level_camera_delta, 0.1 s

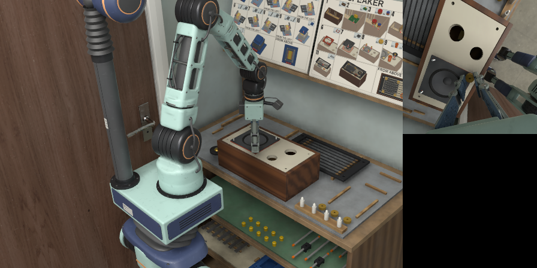R 118 939 1497, 0 100 0, -12 0 -99, 22. Base. Camera 1090, -4 51 86, 100 7 0

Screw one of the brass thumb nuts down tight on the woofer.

R500500500500543500490 B500500500
